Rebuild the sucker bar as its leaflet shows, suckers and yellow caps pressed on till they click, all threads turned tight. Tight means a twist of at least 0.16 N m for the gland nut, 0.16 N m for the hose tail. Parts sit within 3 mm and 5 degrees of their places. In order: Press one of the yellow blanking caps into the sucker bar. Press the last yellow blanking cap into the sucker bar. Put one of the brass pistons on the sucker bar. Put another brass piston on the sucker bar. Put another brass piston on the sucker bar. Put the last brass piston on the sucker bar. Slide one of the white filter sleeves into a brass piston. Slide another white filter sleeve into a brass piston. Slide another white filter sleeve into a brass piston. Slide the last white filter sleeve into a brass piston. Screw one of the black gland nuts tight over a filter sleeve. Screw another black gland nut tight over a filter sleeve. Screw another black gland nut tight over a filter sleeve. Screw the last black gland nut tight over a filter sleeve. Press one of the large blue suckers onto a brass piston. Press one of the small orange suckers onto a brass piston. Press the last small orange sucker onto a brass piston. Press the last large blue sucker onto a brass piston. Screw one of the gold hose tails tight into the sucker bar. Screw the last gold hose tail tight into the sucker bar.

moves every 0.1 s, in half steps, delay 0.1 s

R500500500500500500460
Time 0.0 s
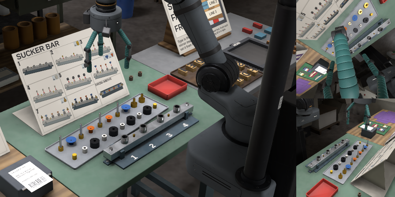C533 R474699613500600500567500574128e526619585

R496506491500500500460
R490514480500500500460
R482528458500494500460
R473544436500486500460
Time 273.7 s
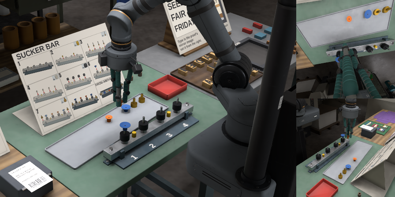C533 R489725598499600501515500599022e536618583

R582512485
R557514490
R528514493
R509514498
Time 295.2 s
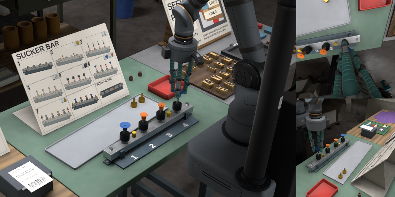C533 R538731628500600500516500599036e566615597

R498514502
R500516500
R500514500
hold
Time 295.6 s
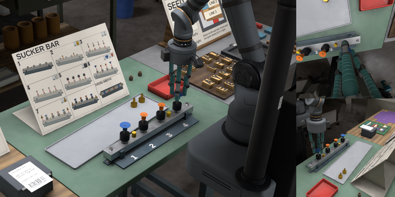C533 R538734628500600500516500599036e565616598

R500502500500500500504
hold
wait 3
R500500498500500500510
R500500498500500500505
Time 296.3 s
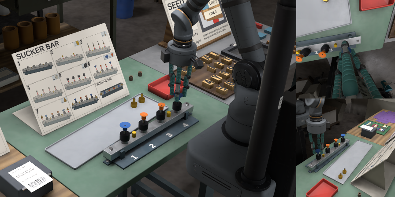C533 R538734628500600500516500599036e564617599

R500500500
hold
R502500500
R502502498
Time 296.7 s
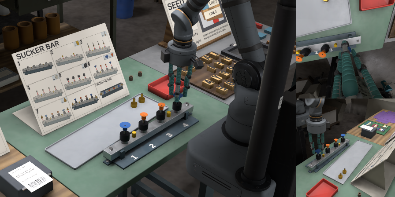C533 R538734628500600500516500599041e564617599

R503502496500500500482
R502500498
hold
hold
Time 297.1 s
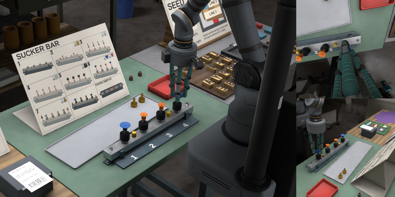C533 R538734628500600500516500599035e564617599

hold
hold
hold
hold
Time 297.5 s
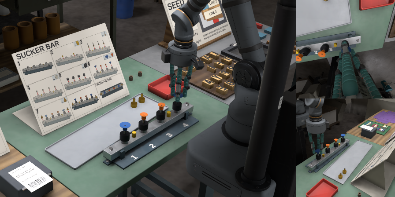C533 R538734628500600500516500599034e565617599

R500504500
R500508500
R500512500
R500518500
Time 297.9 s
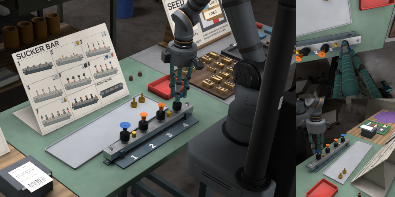C533 R538735628500600500516500599034e564617599

R500520500
hold
hold
R502512500
R502506500
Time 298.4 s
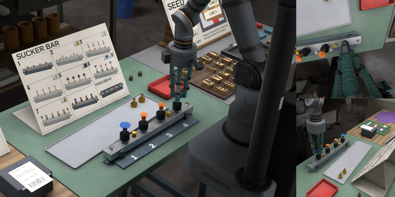C533 R538735628500600500516500599034e564617599

R502500500
R500494500
R500492500
hold
